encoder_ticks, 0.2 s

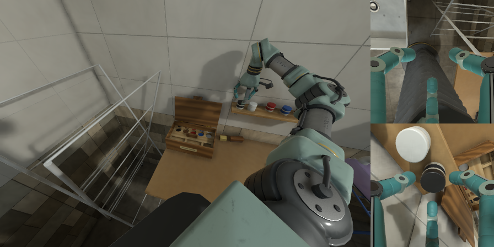R joints 102 86 -84 78 -145 130 57, 365 -672 361, 6 -9 -99, 40 91 -5, 54, tips 0 -35 146, 31 18 147, -30 17 146. L joints 147 65 -102 128 -103 123 2, 331 298 516, 26 0 -97, 91 -34 24, 55, tips 0 35 147, 30 -18 147, -31 -18 147. Torso joints 496. Base. Head -38 42. Camera 90 -53 718, 58 -46 -67, -61 -79 0
3204,3032,1097,2933,403,3526,2691,54,0,-35,146,31,18,147,-30,17,146,3715,2782,889,3510,877,3449,2069,55,0,35,147,30,-18,147,-31,-18,147,496,0,0,2048,1617,2527

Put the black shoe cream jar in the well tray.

3180,3042,1094,2949,437,3478,2735,54,0,-35,146,31,18,147,-30,18,146,3715,2782,889,3510,877,3449,2069,55,0,35,147,30,-18,147,-31,-18,147,496,0,0,2048,1617,2527
